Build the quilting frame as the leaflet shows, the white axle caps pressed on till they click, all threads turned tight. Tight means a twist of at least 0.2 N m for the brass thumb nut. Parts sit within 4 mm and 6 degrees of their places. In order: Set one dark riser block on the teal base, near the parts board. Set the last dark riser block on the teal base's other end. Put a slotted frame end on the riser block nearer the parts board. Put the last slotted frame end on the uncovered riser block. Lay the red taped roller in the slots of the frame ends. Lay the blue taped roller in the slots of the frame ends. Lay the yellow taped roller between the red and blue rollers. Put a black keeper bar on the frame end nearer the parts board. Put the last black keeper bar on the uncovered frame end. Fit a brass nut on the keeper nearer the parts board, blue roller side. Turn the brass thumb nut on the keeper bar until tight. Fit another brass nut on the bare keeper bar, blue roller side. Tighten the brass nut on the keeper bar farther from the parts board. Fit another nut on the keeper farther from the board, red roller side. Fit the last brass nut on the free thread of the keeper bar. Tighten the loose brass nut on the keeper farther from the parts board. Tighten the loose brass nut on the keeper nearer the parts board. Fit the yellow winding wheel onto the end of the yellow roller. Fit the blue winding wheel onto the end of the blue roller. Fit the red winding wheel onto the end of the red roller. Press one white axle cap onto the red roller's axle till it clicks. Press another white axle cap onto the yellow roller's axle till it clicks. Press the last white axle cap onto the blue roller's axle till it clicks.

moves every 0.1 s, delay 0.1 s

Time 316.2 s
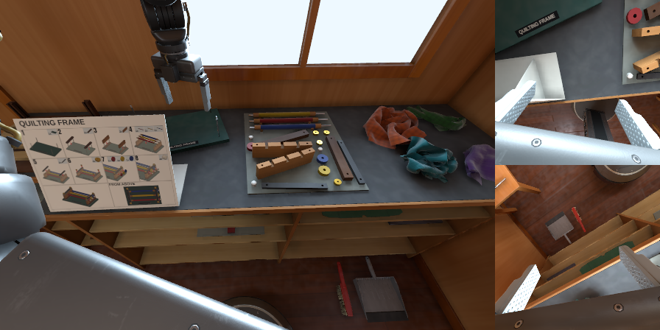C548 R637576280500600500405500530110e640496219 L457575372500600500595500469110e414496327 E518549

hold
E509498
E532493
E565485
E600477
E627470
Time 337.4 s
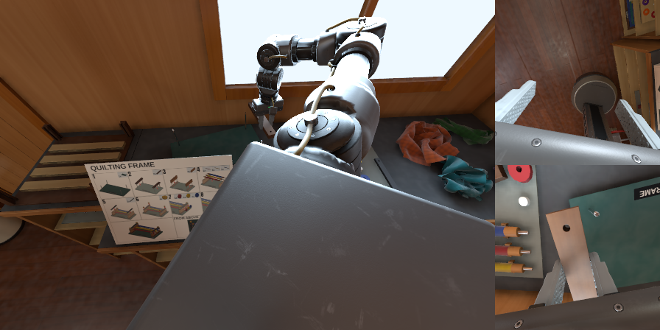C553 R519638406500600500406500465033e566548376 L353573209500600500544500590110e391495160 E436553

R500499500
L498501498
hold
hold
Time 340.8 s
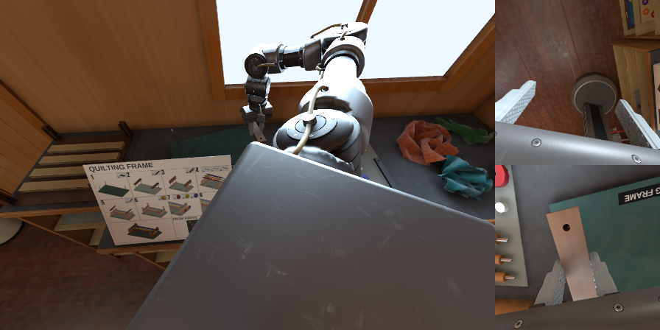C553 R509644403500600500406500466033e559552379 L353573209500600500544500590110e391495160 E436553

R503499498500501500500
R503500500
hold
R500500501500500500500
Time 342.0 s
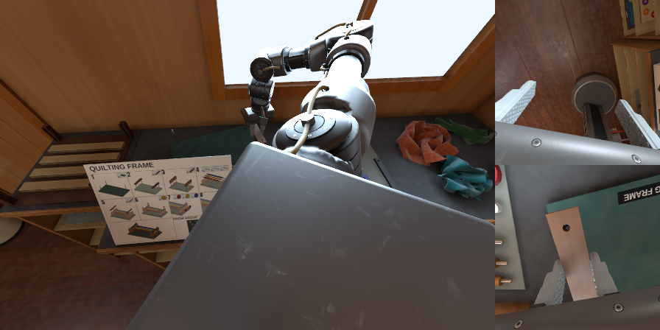C553 R509647403495600502406496466033e562551379 L353573209500600500544500590110e391495160 E436553

R502504500
hold
hold
R501505500499501498500
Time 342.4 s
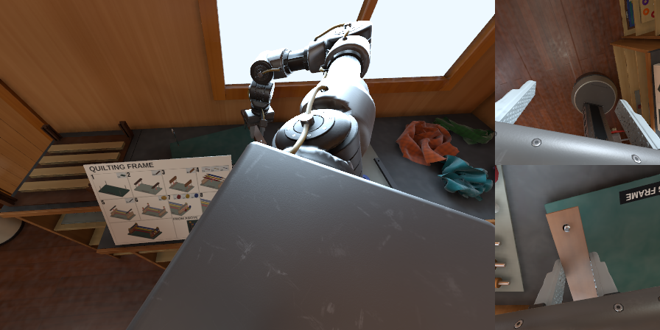C553 R509648403496600501406496466033e562551378 L353573209500600500544500590110e391495160 E436553

R501510500498500495500
R500520500
R500527500
R500531500
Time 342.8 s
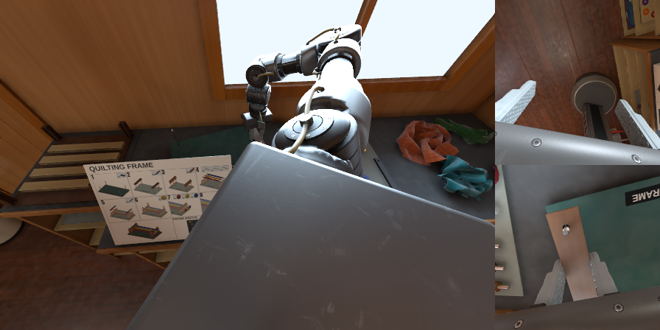C553 R509653403500600499406500466033e558554380 L353573209500600500544500590110e391495160 E436553

R501530500
R501527500
R501524500
R500519500
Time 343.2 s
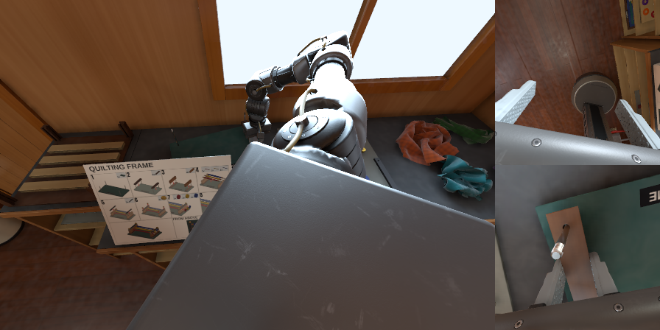C553 R509665403500600499406500466033e553558381 L353573209500600500544500590110e391495160 E436553

R500513500
R500506500
hold
hold
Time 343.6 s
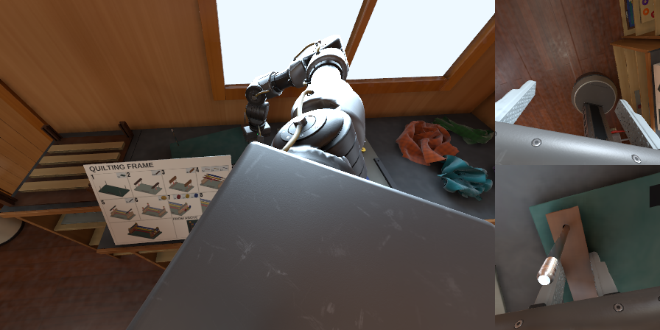C552 R509669403500600499406500466033e551560382 L353573209500600500544500590110e391495160 E436553

hold
R502502496500502500500
R503500493500503500500
R504500494
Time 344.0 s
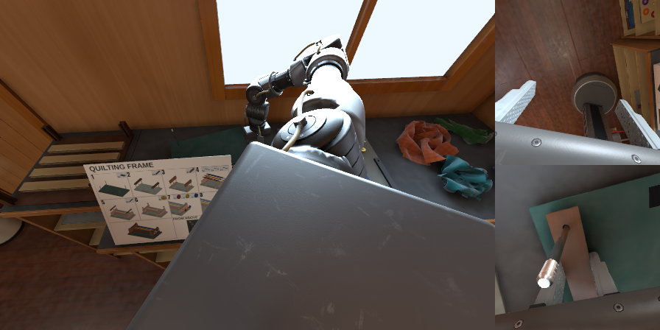C553 R509669402500600500406500467033e552560382 L353573209500600500544500590110e391495160 E436553

hold
hold
R505500491500503500500
R507500487500505500500
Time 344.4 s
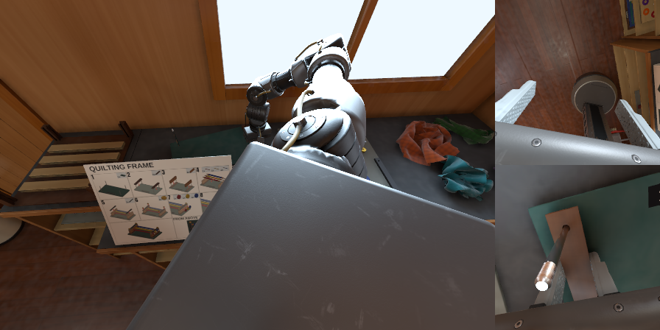C553 R510669402500600500405500468033e553560381 L353573209500600500544500590110e391495160 E436553

R509500483499507499500
R510500481499508499500
R511500478499509499500
R512499477498510499500
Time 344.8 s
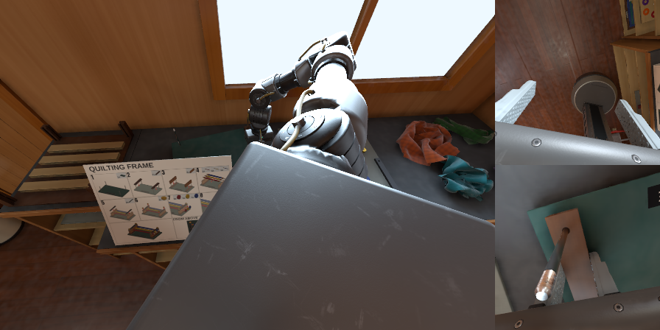C553 R511669396499600501403499474034e555558380 L353573209500600500544500590110e391495159 E436553

R512499476498510499500
R512498476499511499500
R511499477499511499500
R510499479499511499500
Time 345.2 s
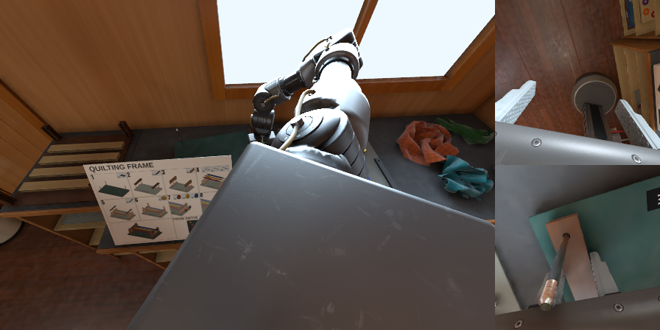C553 R514669388499600501401499485035e558556379 L353573209500600500544500590110e391495159 E436553

R509499480499509499500
R508499482499509499500
R507499485499508499500
R506499487
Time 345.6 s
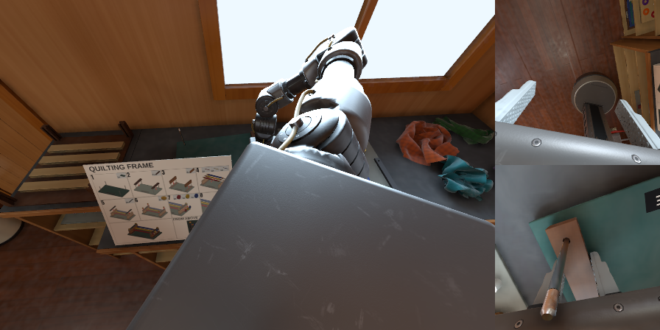C553 R515669383499600501400499492035e560556379 L353573209500600500544500590110e391495159 E436553

R506499491499505499500
R505499494
hold
hold
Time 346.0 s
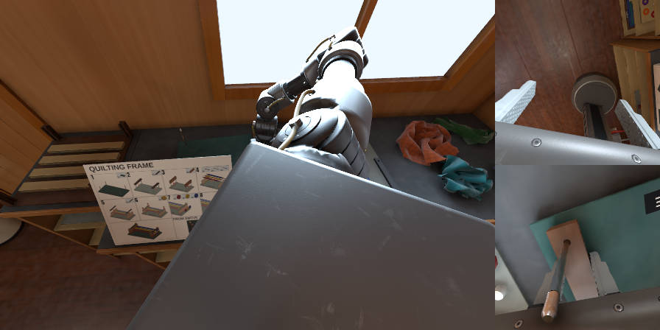C553 R516669381500600500400500494035e560555379 L353573209500600500544500590110e391495160 E436553

hold
R502499500499497500500
R501500501499491500511
R501500501500491499500
hold
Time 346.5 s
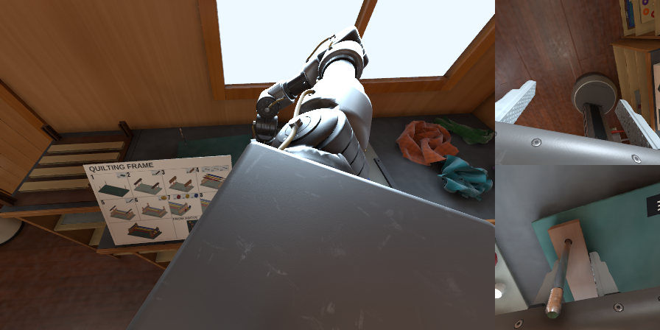C553 R516669382499600500401499488033e560555379 L353573209500600500544500590110e391495160 E436553

R500499500500500500500
hold
hold
hold
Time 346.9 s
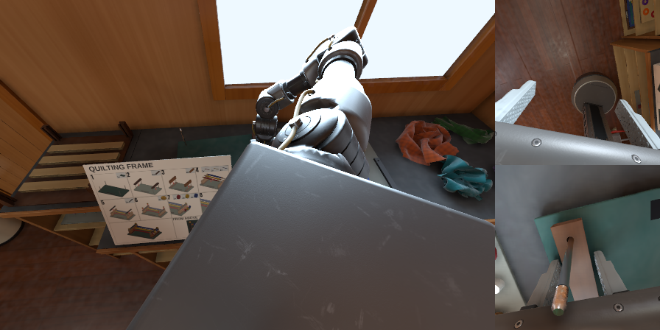C553 R516669382500600500401500485045e559555379 L353573209500600500544500590110e391495160 E436553

hold
R500491500
R501480501500499500500
R504465505500497500500
R510456511500493500500
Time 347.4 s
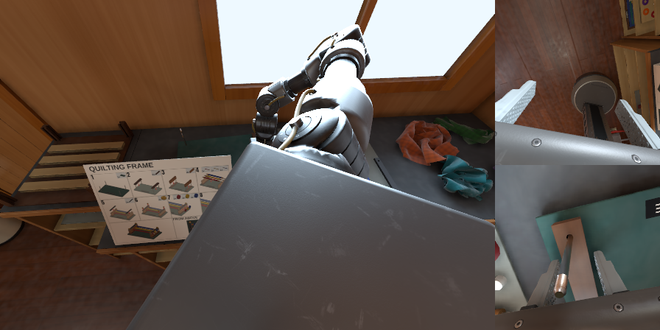C553 R516665382500600500401500485045e561554378 L353573209500600500544500590110e391495160 E436553

R518462520500488500500e525481488
R525477526500483500503
R529491529500480500500
R530497529500479499500
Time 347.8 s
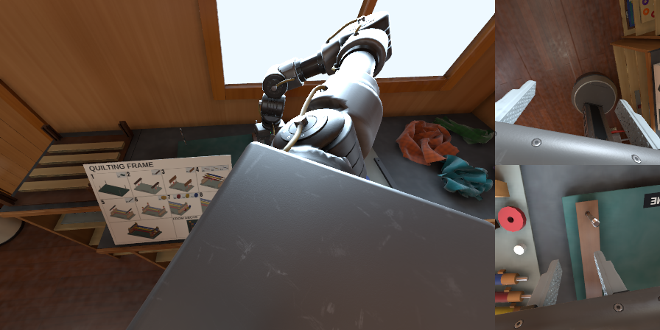C552 R522651389500600500404500470045e570546375 L353573209500600500544500590110e391495160 E436553

R530500526500479499500
R529501522500480500500
R531501520500480500500
R531501518500479500500
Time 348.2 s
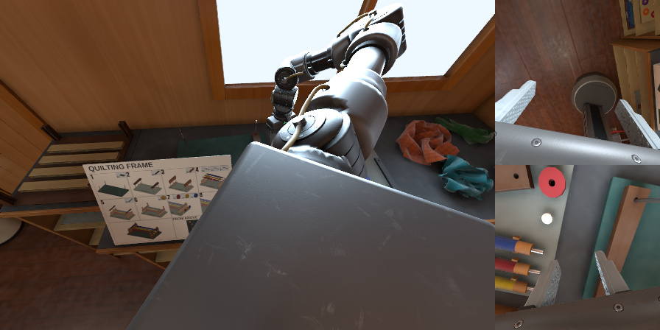C553 R535651400500600500419500442048e574542371 L353573209500600500544500590110e391495160 E436553

R531502515500479500500
R532503514500480500500
R533504511500480500500
R532503509501479500500e507497495
